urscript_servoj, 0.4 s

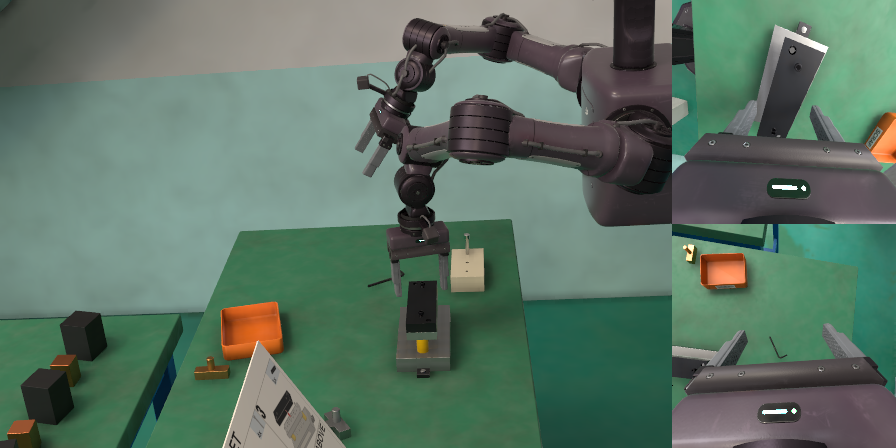R joints 100 52 -81 110 -84 -16 -47, 571 -199 285, 56 3 -83, 20 -97 10, 110. L joints 113 24 -119 105 -66 14 92, 457 91 128, 0 0 -100, 97 24 0, 77. Torso joints 770. Base. Camera 363 1847 1053, 13 -91 -41, -99 -10 -9
servoj([1.7418, 0.9040, -1.4095, 1.9140, -1.4616, -0.2873, -0.8277]) # right
rq_move(0) # right
servoj([1.9654, 0.4250, -2.0833, 1.8344, -1.1482, 0.2530, 1.6103]) # left
rq_move(76) # left
set_torso([0.770])
set_base([0.000, 0.000, 0.0000])

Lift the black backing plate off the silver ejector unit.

servoj([1.7414, 0.9036, -1.4097, 1.9132, -1.4613, -0.2873, -0.8281]) # right
servoj([1.9415, 0.4083, -2.1210, 1.8195, -1.1052, 0.2333, 1.3713]) # left
set_base([0.000, 0.000, 0.0001])
